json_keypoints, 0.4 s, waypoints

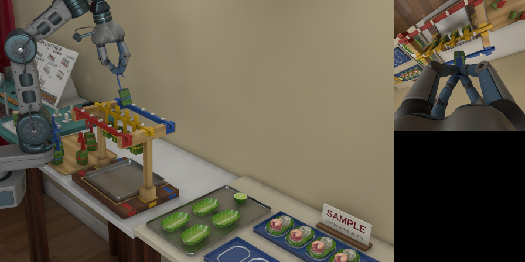R 508 -6 430, 24 -6 -97, 70 70 13, 9, tips 0 -14 156, 14 0 156, 0 14 157, -14 0 156. Base. Camera 235 -1571 879, 31 87 -39, 95 -32 3
{"arm": {"points": [479.3, 2.0, 546.1, 498.0, -15.8, 428.0, 518.0, 4.2, 431.6], "thumb": [0.0, -13.8, 156.1], "index": [14.3, 0.0, 156.4], "middle": [0.0, 13.7, 156.7], "ring": [-14.3, 0.0, 156.4]}, "base": [0.0, 0.0, 0.000]}

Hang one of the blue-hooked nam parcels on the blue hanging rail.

{"arm": {"points": [532.2, -88.1, 530.4, 550.6, -109.5, 413.3, 558.6, -91.1, 412.9], "thumb": [0.0, -8.3, 153.4], "index": [3.9, 0.0, 150.5], "middle": [0.0, 2.6, 150.7], "ring": [-4.9, 0.0, 150.9]}}
